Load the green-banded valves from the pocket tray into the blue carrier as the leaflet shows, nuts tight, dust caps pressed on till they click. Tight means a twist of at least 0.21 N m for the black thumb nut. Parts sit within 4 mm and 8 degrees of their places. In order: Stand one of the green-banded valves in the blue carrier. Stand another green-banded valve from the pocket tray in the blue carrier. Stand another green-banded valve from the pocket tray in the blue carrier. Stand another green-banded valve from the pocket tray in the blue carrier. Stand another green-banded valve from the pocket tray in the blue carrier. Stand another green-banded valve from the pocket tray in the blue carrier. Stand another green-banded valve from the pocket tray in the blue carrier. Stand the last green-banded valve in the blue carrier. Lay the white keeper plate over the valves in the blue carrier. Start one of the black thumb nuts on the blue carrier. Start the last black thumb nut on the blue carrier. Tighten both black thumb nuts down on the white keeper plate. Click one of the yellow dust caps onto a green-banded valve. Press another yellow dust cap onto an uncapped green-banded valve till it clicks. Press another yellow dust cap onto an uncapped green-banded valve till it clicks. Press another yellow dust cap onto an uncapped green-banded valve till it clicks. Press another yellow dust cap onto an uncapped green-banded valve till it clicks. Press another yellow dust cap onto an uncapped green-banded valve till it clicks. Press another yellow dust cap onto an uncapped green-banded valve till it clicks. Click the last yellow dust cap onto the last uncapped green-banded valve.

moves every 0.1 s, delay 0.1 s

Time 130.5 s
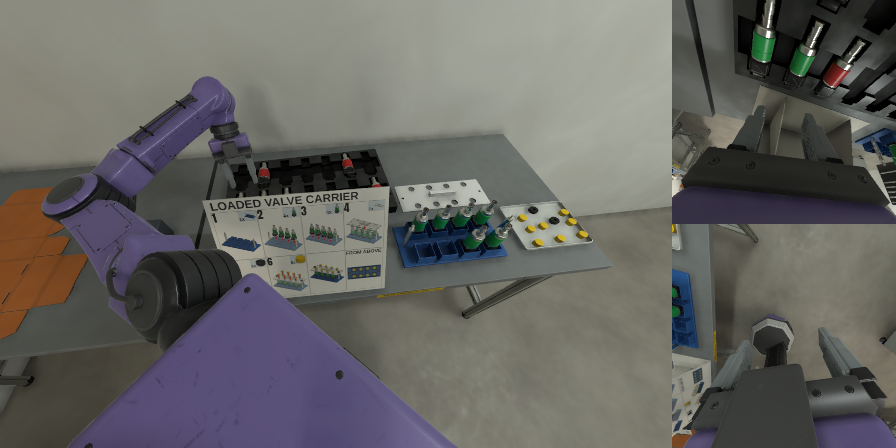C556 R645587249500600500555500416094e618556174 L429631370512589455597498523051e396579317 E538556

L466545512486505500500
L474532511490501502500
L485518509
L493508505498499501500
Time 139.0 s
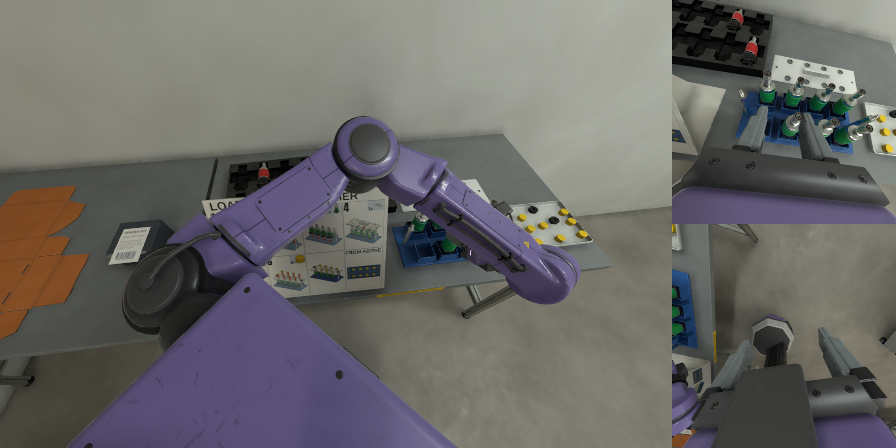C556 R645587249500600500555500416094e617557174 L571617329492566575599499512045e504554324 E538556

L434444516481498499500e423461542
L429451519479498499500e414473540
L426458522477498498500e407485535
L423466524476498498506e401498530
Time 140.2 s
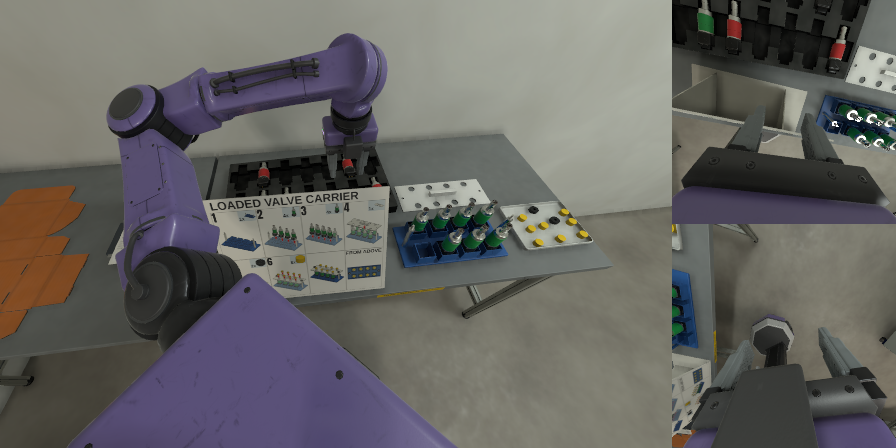C556 R645586249500600500555500416094e618556174 L498596353499600505599500516051e418560337 E538556

L423532529475499496500
L425538529476499496500
L427542528476499496500
L430546528477500497500
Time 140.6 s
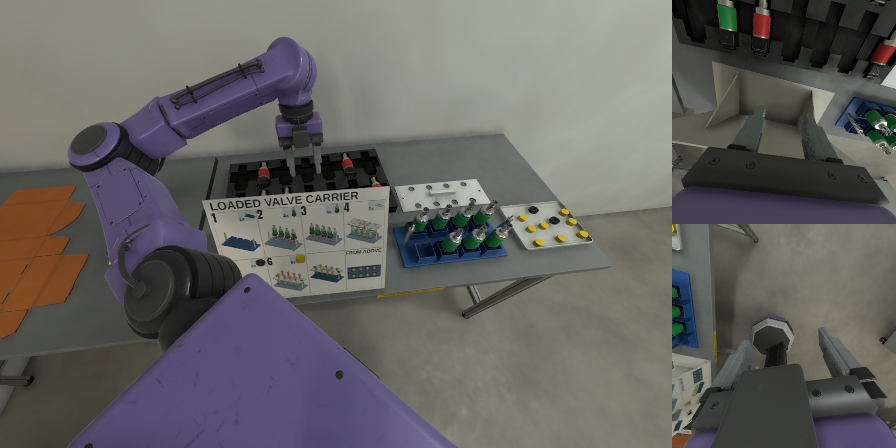C556 R645586249500600500555500416094e618556174 L474607362504597478599500517051e404569328 E538556

L432550527478500497500
L435554526479501497500
L438557524480500497500
L442559523481500497500
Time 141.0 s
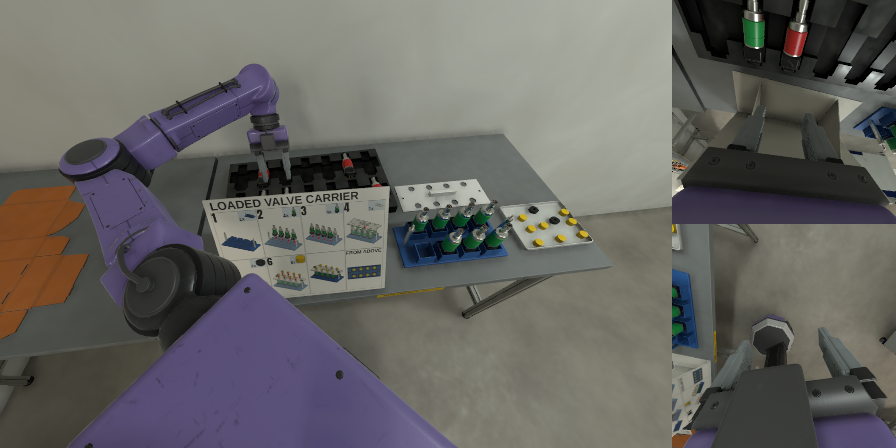C556 R645586249500600500555500416094e618556174 L453623370508589454599500516051e402572326 E538556

L448560521482500497500
L458556517486500498500
L471548512
L483534507
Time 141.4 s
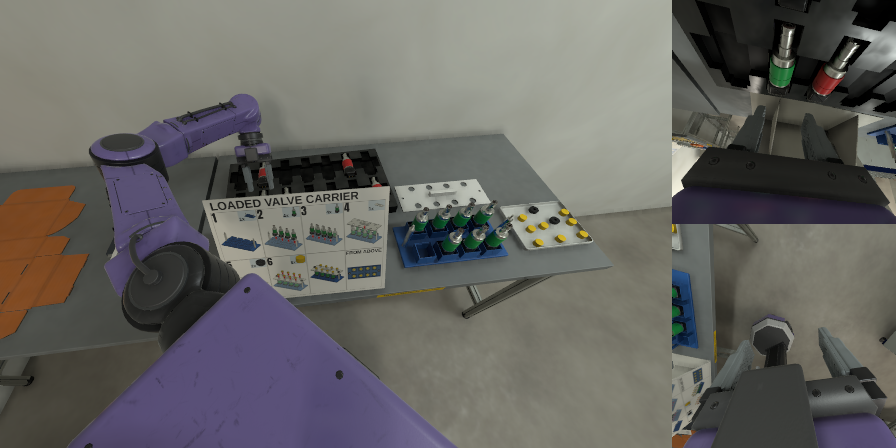C556 R645586249500600500555500416094e618556173 L439641376510578439599500517051e410573333 E538556

L492520503
L497508501
hold
hold
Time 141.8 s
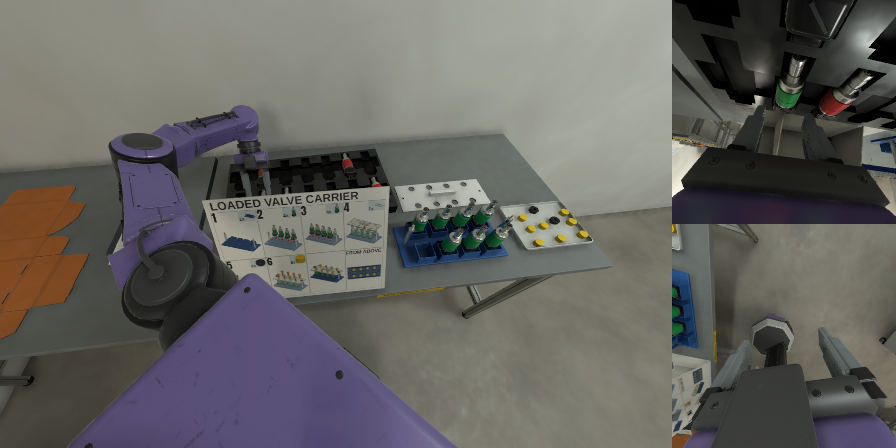C556 R645586249500600500555500416094e618556174 L437646377510579439599500517051e412574334 E538556

hold
L501510500
L502520500
L502528500e510510505
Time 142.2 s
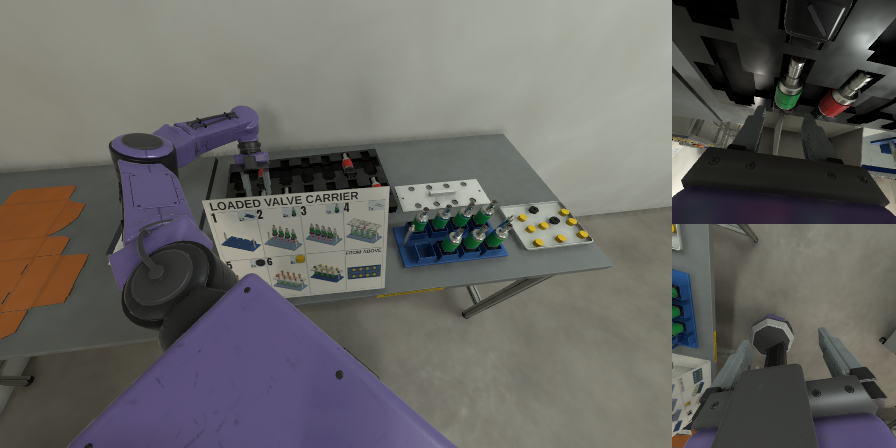C556 R645586249500600500555500416094e618556174 L437648377510579439599500516051e413575335 E538556

L501529500e509513505
L500525500e507511503
L500520500
L500512500
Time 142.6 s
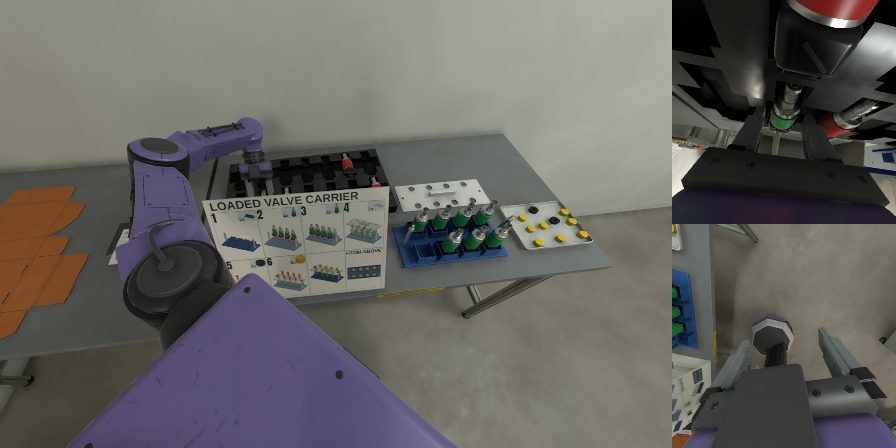C556 R645587249500600500555500416094e618556174 L437657377510579439599500516051e416578336 E538556

L500507500501500500460
L500502500501500500460
L500501500501500500460
L500500500500500500490
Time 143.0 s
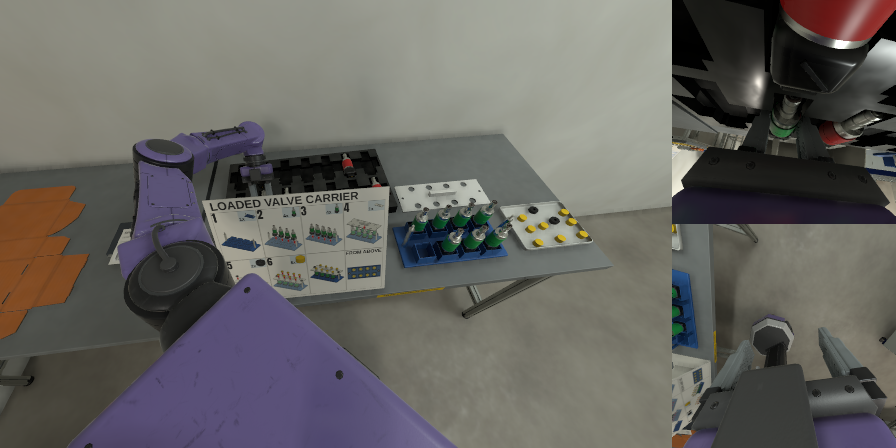C556 R645587249500600500555500416094e618557174 L437659377510579439599500516037e416579336 E538556

L500498500500500500490
L500488500500500500490
L502476500
L509467497502499500500
L519463493506497500500
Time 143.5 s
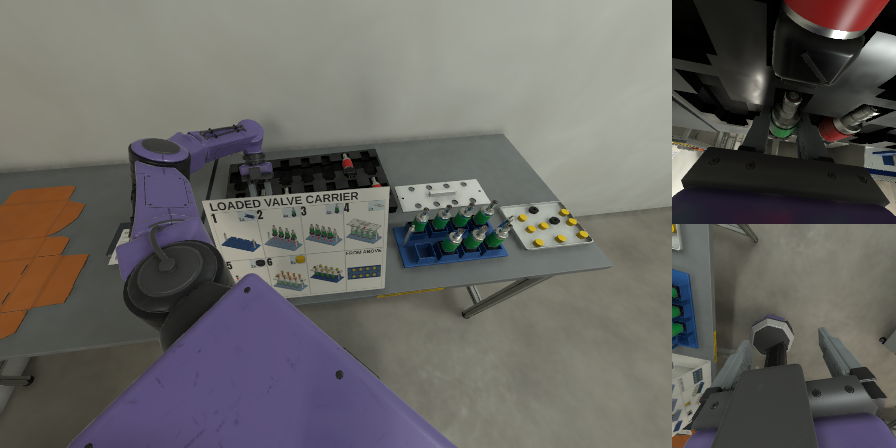C556 R645587249500600500555500416094e618556173 L438655377510579440599500516037e414577335 E538556

L534460490514495501500
L548456490522492502500
L559451491529491503500
L565448492532490504500
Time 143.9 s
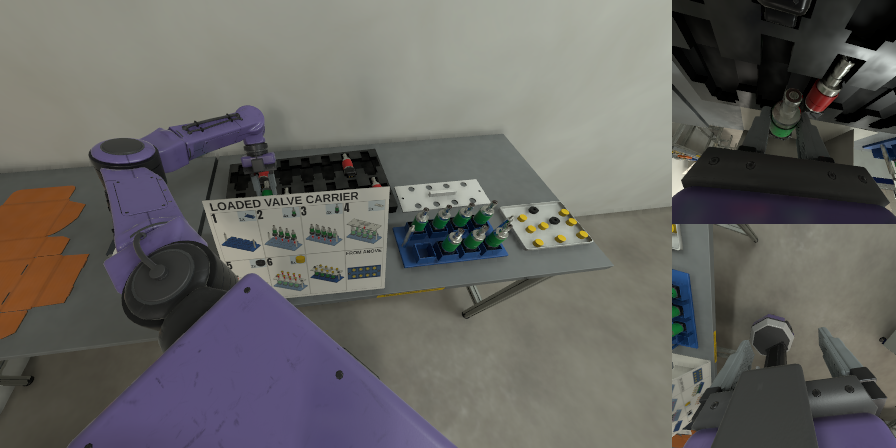C556 R645587249500600500555500416094e618556174 L448642375511588455598499522037e403573326 E538556

L568447494533491505500
L570448495533491506500
L571450496532492507500
L572451495532492507500
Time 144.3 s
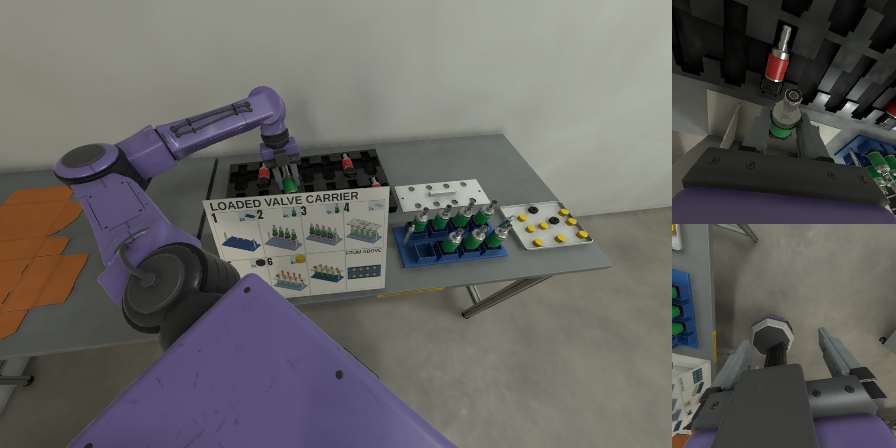C556 R645587249500600500555500416094e618556174 L470626373508599491595495531037e402571325 E538556

L573453494531493508500
L574455492531494508500e554479538
L576458490531496509500
L578462487530498509500
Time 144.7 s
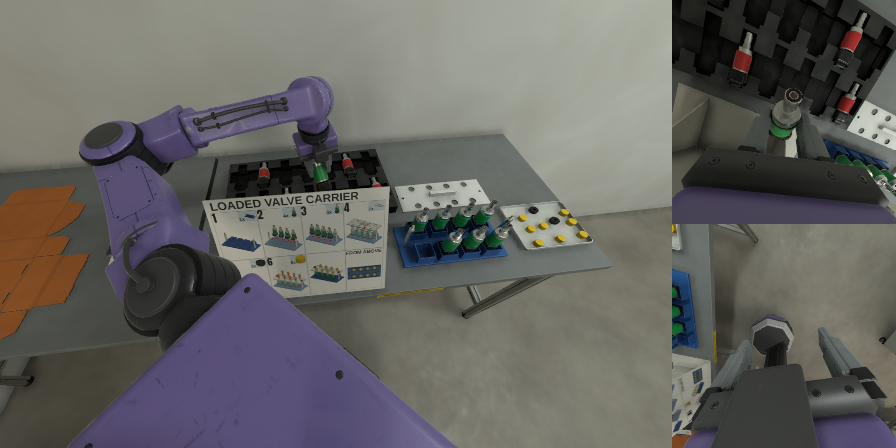C556 R645587249500600500555500416094e618556174 L493611371498596526593492536037e417565337 E538556

L579467483529499510500
L579472479528501510500
L579480473527502510500e599464507
L578487467526504509500e600468495
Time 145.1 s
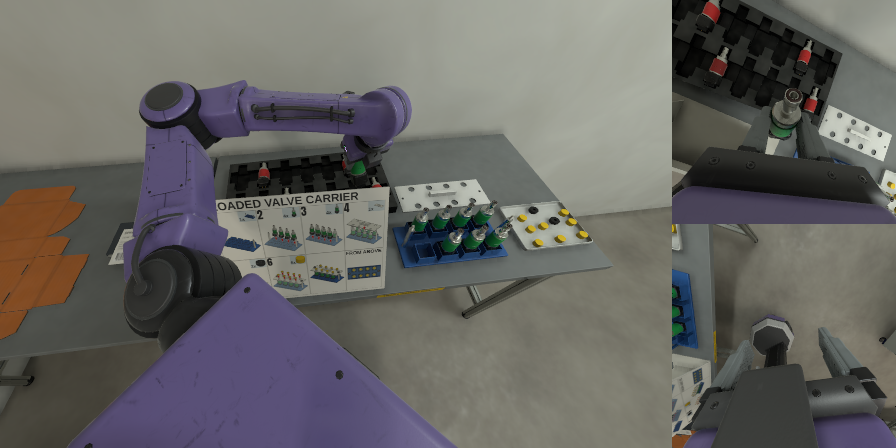C556 R645587249500600500555500416094e618557174 L518601366487582555594492534037e446553344 E538556

L576498461523506508500e598478486
L573508457520508508500e595486477
L568522453514510507500e587499473
L562534451508510506500e577512472
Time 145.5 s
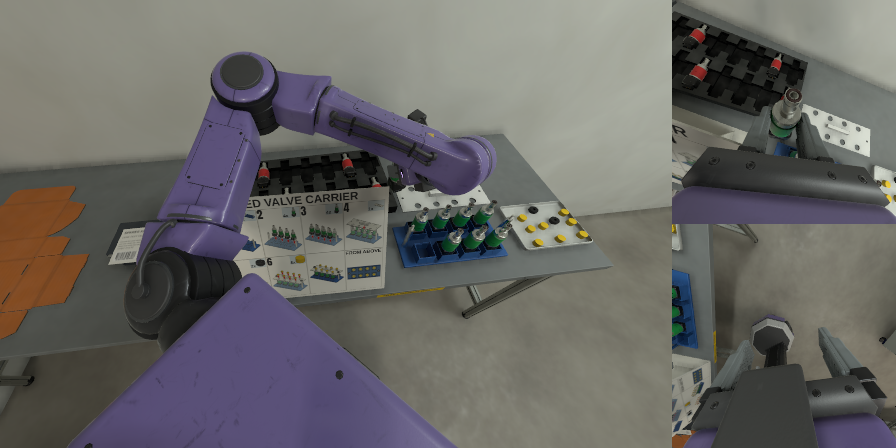C556 R645587249500600500555500416094e617557174 L543600355484564575596493527037e477547338 E538556

L553548452503510505500e565527475
L544559455499509504500e554537478
L533568462497507503500e543545482
L523570471497506502500e533548485
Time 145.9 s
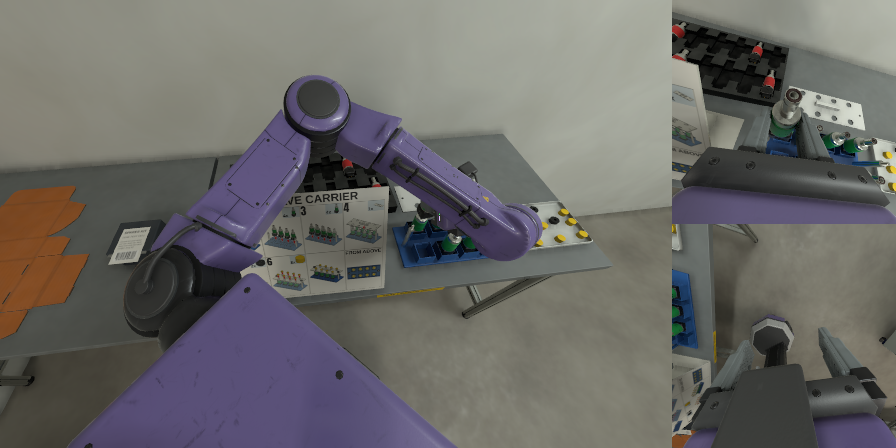C556 R645587249500600500555500416094e617557174 L560615340488560579599498516037e497556331 E538556

L512562481e521542490
L505549490e512533494
L501530496
hold
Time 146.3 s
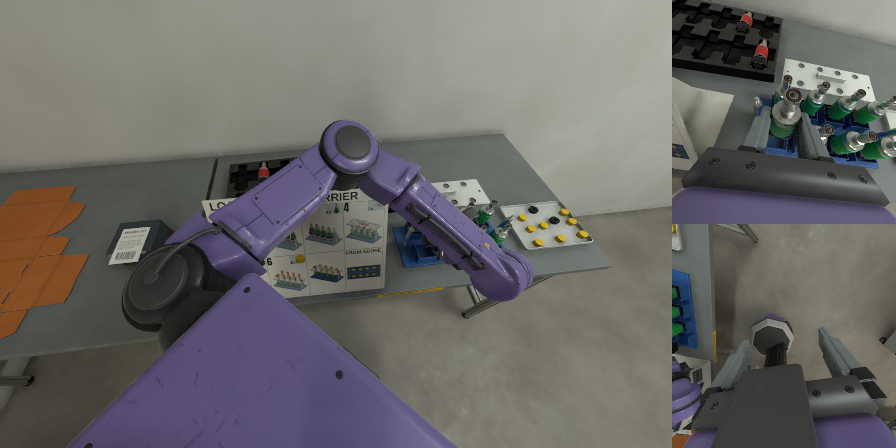C556 R645587249500600500555500416094e617556174 L565634333490561579599500512037e503568327 E538556

hold
hold
hold
L499506499
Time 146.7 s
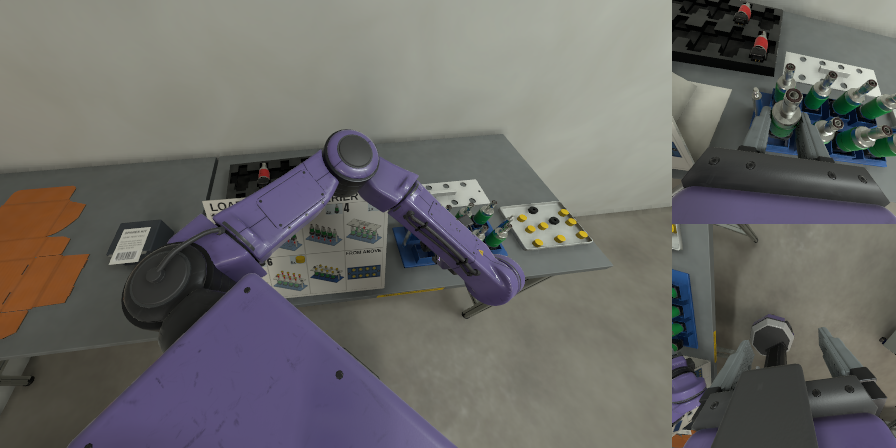C556 R645587249500600500555500416094e617557174 L565636333490561578599500512037e503569328 E538556

L499513499
L499520499
L500523500
L500522500e502518498
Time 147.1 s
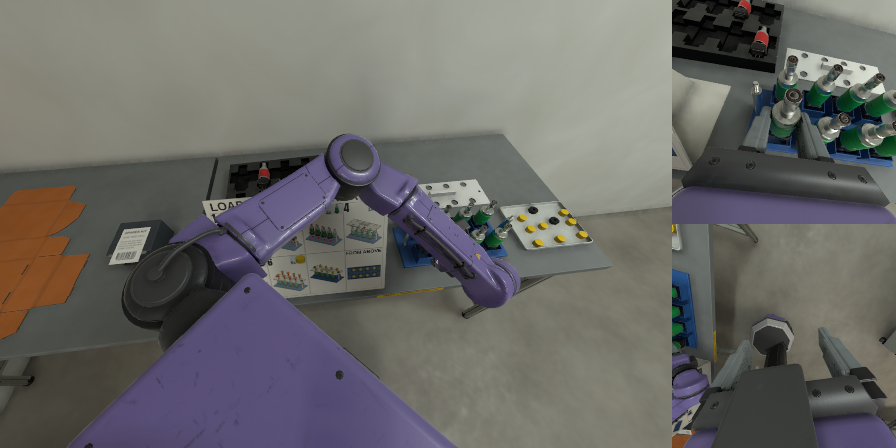C556 R645587249500600500555500416094e617557174 L565641333490561578599500512037e504572327 E538556

L500520500e500515499
L499514499
hold
hold
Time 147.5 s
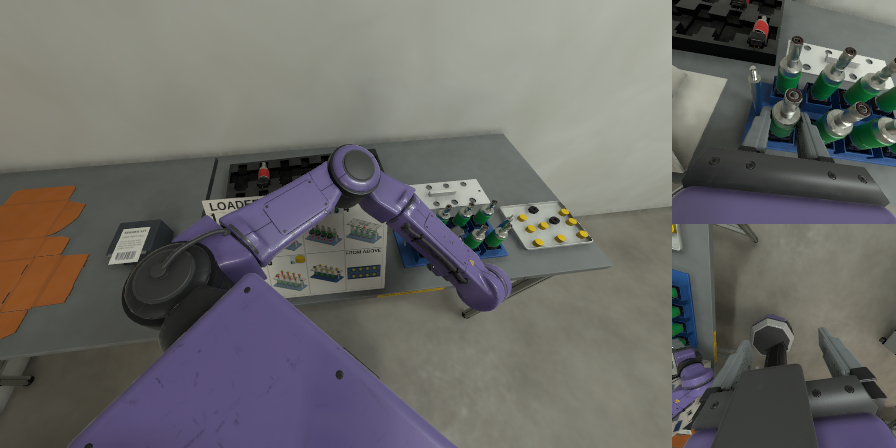C556 R645587249500600500555500416094e617557174 L565646333490561578599500512037e504576326 E538556

hold
L500501500499500501500
hold
hold
